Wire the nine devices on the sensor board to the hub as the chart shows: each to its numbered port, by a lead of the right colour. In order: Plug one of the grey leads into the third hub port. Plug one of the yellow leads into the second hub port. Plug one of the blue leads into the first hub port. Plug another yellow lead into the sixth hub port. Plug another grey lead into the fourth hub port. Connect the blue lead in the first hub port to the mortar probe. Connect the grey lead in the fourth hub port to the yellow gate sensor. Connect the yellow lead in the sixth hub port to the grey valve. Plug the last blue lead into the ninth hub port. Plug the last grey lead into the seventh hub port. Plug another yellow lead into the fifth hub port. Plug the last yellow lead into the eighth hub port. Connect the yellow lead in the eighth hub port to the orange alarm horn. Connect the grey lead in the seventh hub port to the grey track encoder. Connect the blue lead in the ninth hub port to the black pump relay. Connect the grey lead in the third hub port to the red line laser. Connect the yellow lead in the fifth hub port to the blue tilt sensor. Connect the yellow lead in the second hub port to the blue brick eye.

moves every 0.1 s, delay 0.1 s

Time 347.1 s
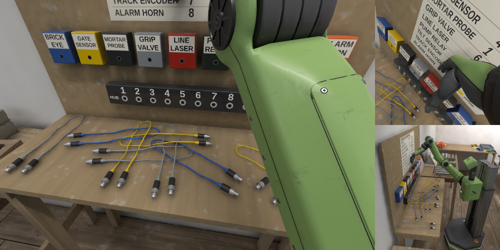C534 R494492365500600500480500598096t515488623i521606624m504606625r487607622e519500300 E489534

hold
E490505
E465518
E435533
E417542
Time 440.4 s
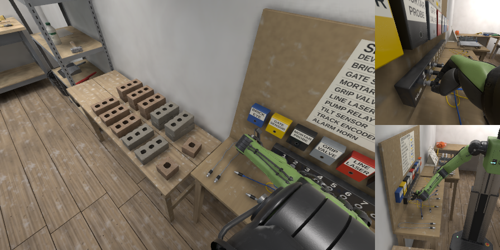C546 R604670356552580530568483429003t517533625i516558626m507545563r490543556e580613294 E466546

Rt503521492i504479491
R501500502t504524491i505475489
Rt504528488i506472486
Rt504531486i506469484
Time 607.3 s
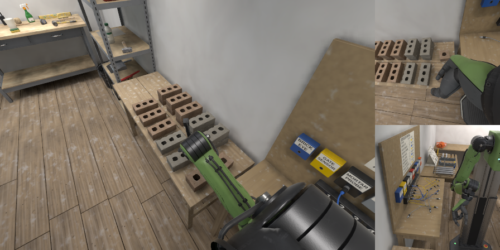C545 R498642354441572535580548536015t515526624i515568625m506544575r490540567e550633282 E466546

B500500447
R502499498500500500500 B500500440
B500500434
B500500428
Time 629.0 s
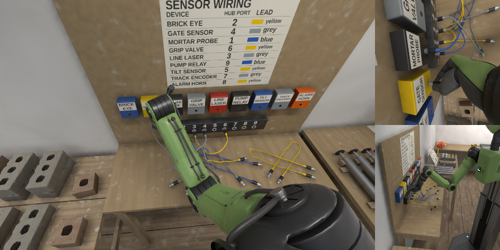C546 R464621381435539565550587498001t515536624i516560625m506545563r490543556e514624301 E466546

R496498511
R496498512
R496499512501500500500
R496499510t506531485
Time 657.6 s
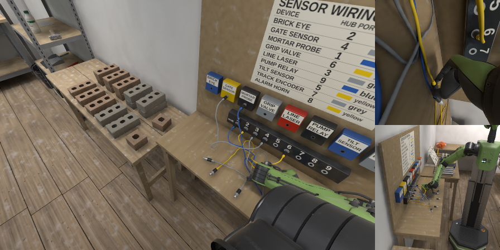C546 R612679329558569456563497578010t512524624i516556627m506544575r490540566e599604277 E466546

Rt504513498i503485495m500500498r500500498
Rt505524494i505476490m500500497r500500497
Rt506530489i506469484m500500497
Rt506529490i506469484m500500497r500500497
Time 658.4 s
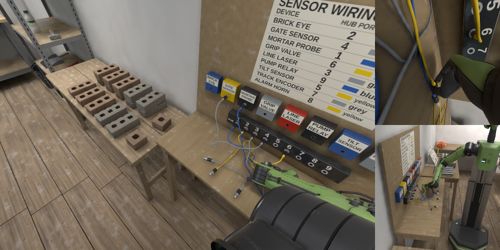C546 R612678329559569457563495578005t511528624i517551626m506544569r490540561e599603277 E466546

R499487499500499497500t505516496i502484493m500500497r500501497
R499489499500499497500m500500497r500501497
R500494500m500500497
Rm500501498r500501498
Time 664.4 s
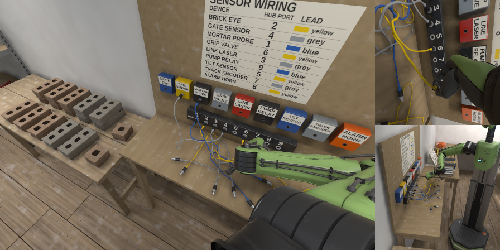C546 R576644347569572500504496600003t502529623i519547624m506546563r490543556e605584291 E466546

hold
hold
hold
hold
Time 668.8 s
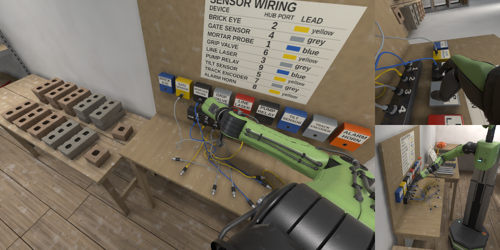C546 R529620390531563571422475557027t513517624i517576626m506544574r490540566e593596300 E466546

Rt501501501
R499498498
R496493491
R493488484t501501500i499499500
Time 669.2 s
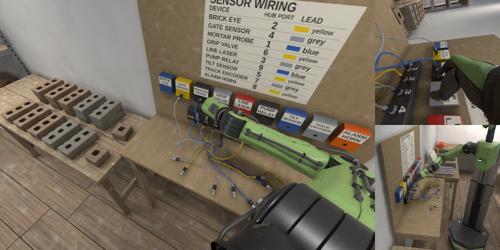C546 R528619389531563571422475557027t514518624i516576625m506544574r490540566e593595300 E466546

R490485480
R490485480
R492488483
R495492487
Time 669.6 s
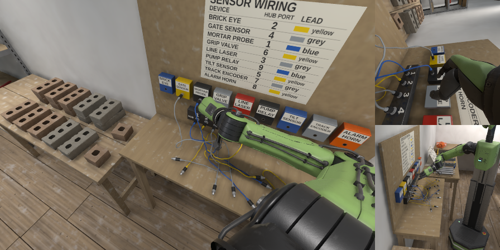C546 R524613381531563571422474557026t514519624i515575625m506544574r490540566e595593301 E466546

R497496493
hold
hold
R501500499i500499500
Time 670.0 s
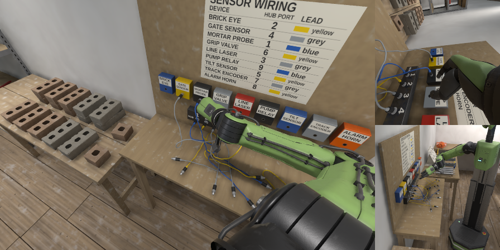C546 R523612379531563571422475557026t514519624i515575625m506544574r490540566e595593301 E466546

R504502495498503500500t500505500i500495500
R508504490496506501500
R512507485495510501500i500494500
R516509482494512501500t500501500i500498500
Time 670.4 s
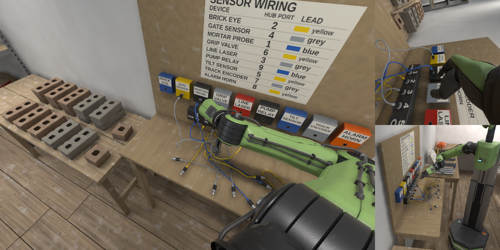C546 R527613375537566565427477564019t515523624i515570626m506544574r490540566e596591300 E466546

R516510481494513501500t501509498i501490498m500500499r500500499
R515508482495512501500t500502500i500498500m500499500r500500501
R513508485496510501500t501507498i501492498m500500499r500500499
R511506488497508501500t500498501i499503501m500500501r500500501
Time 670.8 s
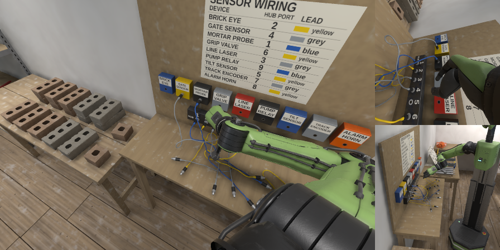C546 R533617368545571554438481576012t515528624i516565625m507543574r490540566e597591299 E466546

R506503493498505500500
hold
hold
Ri500501500
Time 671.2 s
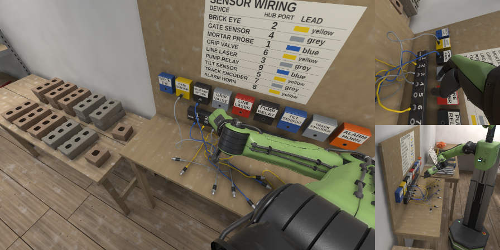C546 R536618365547573549443482580014t515526624i515567626m507544574r490540566e597591299 E466546

B500500498
B500500488
B500500471
R501500499 B500500455
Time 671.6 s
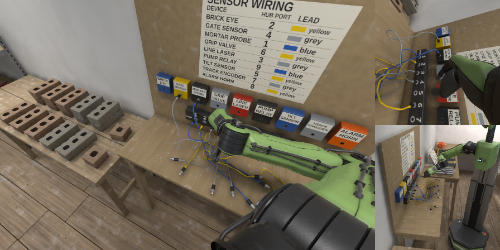C546 R536618365548573549443483580015t515526624i515568626m507544575r490540566e597591299 E466546

B500500448
R501500499 B500500451
B500500464
B500500483
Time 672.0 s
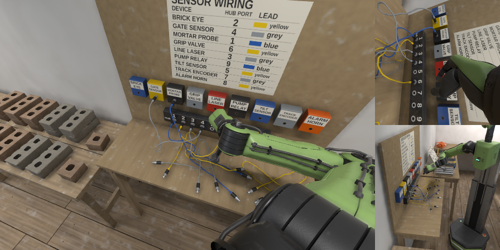C546 R536618365547573549443482580015t515526624i515568626m507544575r490540566e596591300 E466546

R497500501
R498500501
hold
hold
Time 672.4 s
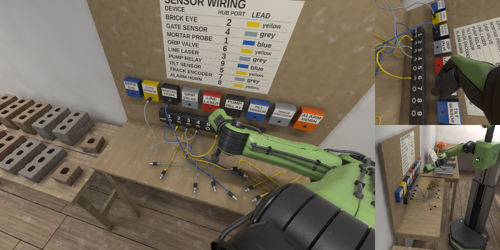C546 R536618365548573549443483580015t515526624i515568626m507544575r490540566e597591298 E466546

hold
R500501500
R499506500e500506500
R499512500e500513500
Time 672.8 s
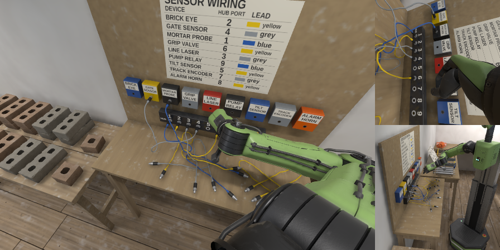C546 R536619365547573549443483580015t515526624i515568626m507544575r490540566e597591299 E466546

R500519500e500519500
R500524500e500523499
R500528499e499526498
R499527499e500525498
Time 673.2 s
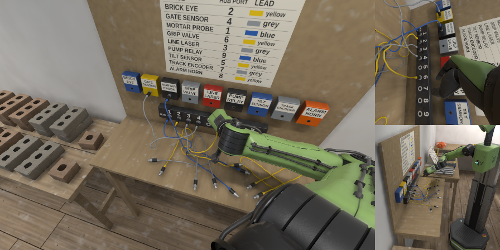C546 R536619365547573549443483580015t515526624i515568626m507544575r490540566e597592298 E466546

R499525499e500524499
R499522500e500523500
R499522500e500522500
R499522500e500522500
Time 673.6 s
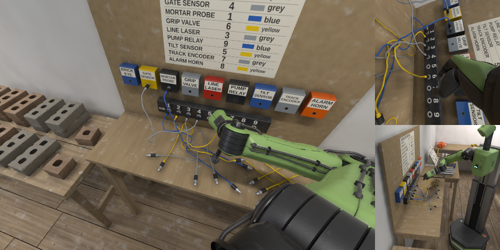C546 R536620365547573549443483580015t515526624i515568626m507544575r490540566e597592298 E466546

R500523499e500523499
R500524499e500523499
R499523499e500523499
R499519500e500522501
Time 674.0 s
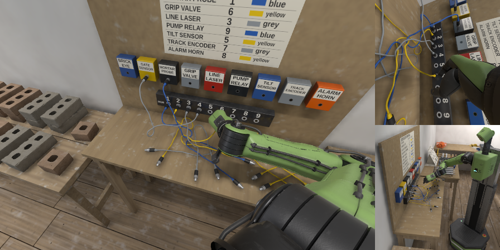C546 R536620365547573549443483580015t515526624i515568626m507544575r490540566e597590298 E466546

R499514500e500518502
hold
hold
hold
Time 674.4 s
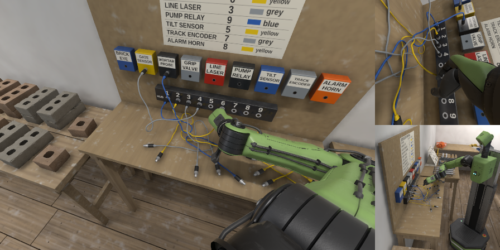C546 R536618365547573550443482580015t515526624i515568626m507544575r490540566e597591299 E466546

hold
hold
R505505496498504500500
R511509491497508501500
R516512486496511501500
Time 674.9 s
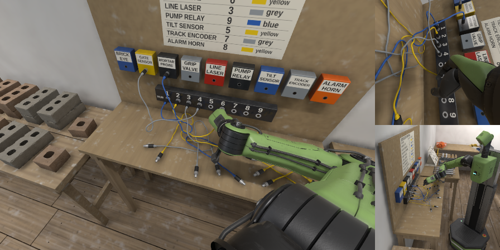C546 R537619364549573548445483582015t515526624i515568626m507544575r490540566e597592298 E466546

R520515483495514501500
R521518482494515501500
R520518482495515501500
R518515484496514501500
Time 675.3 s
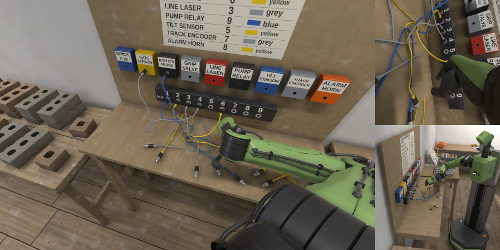C546 R545626357555577532462489592015t515526624i515568626m507544575r490540566e598592296 E466546

R515512486496512500500
R512510489497509500500
R509508492498506500500
R505504496499503500500
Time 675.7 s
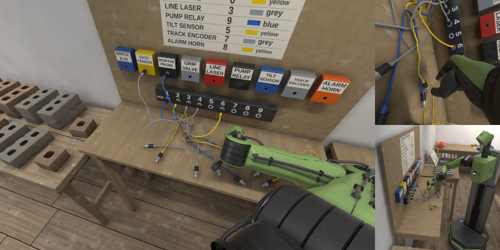C546 R552631350558579518479494598015t515526624i515568626m507544575r490540566e599594293 E466546

hold
hold
hold
R501505508499501500500
R502512516499502501500
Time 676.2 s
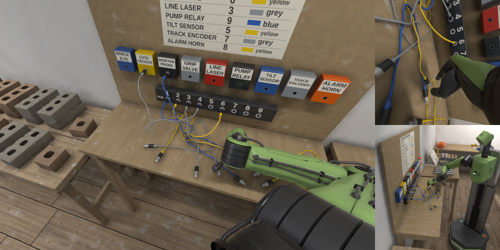C546 R553632349559579516482494598015t515526624i515568626m507544575r490540566e599594292 E466546

R502516518499501502500
R503517514499500501500
R504517508499500501500
R505516504499500502500
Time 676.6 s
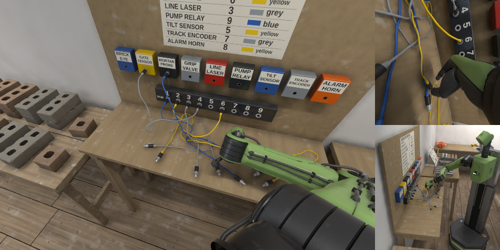C546 R554639356558581513484496599015t515526624i515568626m507544575r490540566e596599291 E466546

R504513502
R502508502
R501504501t500499500
R501503501500500500500
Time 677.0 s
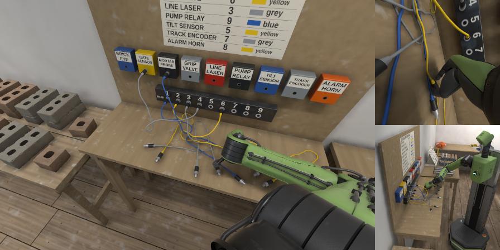C546 R556644357556582512484497599014t513526624i515568626m507544575r490540566e596600290 E466546

Rt503499500
hold
Rt504499500
hold
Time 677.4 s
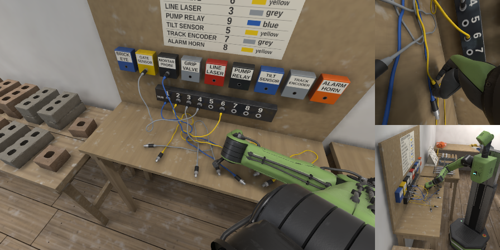C546 R555644358556582512483497599015t513526624i515567625m507544575r490540566e596600290 E466546

Rt505500501
hold
R502502500500500500500
Rt506500501
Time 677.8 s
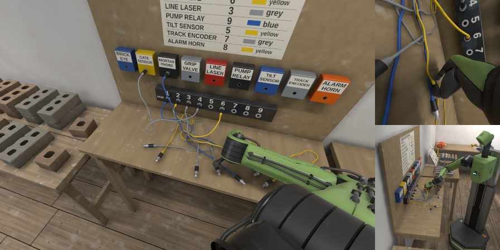C545 R555644358556582512483497599015t513526624i515568625m507544575r490540566e596600290 E466546

hold
hold
Rt507499500
hold
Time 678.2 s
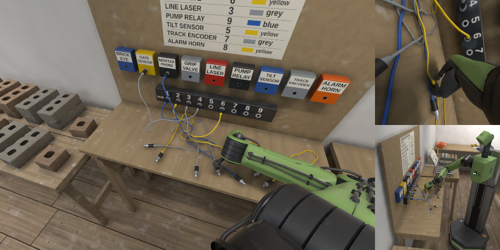C545 R555644358557582512483498599014t513526625i515568626m507544575r490540566e596600290 E466546

Rt508499500
Rt508499500
hold
Rt509499501
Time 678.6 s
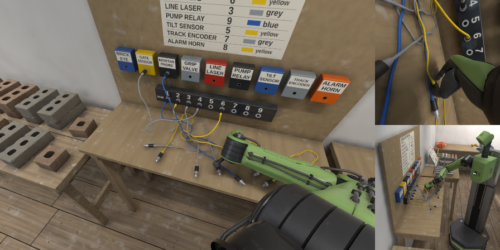C545 R555644358557582512483497599015t513526624i515568625m507544575r490540566e596600290 E466546

hold
Rt509499501
Rt510498501
hold
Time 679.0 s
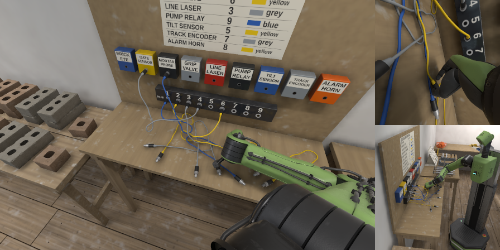C545 R555644358557582512483498599014t513526624i515568626m507544575r490540566e596600290 E466546

hold
Rt511498500
hold
hold
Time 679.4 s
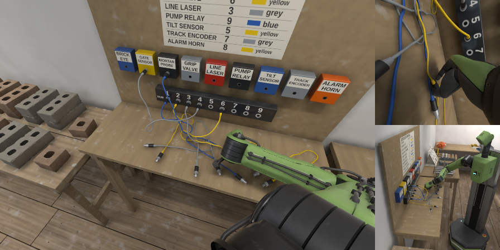C545 R555644358557582512483498599014t513526624i515568626m507544575r490540566e596600290 E466546

Rt512498501
hold
hold
Rt512498500
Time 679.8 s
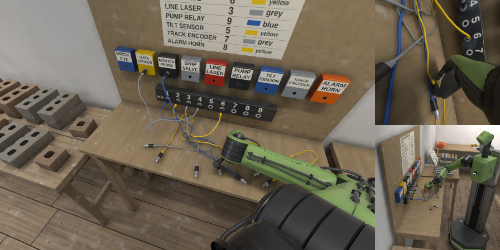C545 R555644358557581512483498598015t514526624i515568626m507544575r490540566e596600290 E466546

Rt513498500
hold
hold
hold
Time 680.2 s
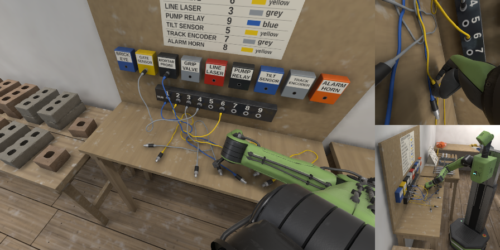C545 R555644358557581512483498598015t514526624i515568626m507544575r490540566e596600290 E466546

Rt514498501
hold
hold
hold
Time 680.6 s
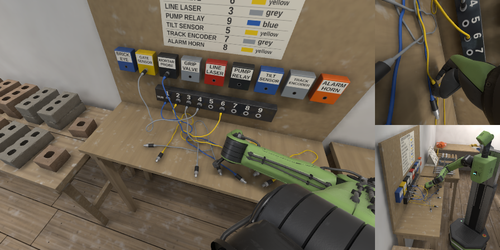C545 R555644358557581512483498598014t514526624i515568626m507544575r490540566e596600290 E466546

Rt515497500
hold
hold
hold
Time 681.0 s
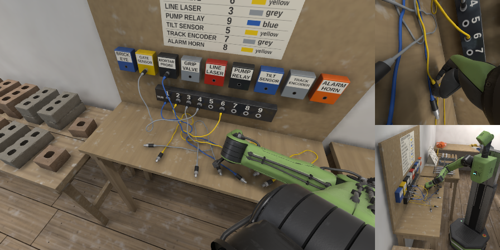C545 R555644358557581512483498598015t514526624i515568626m507544575r490540566e596600290 E466546

Rt516497500
hold
hold
hold
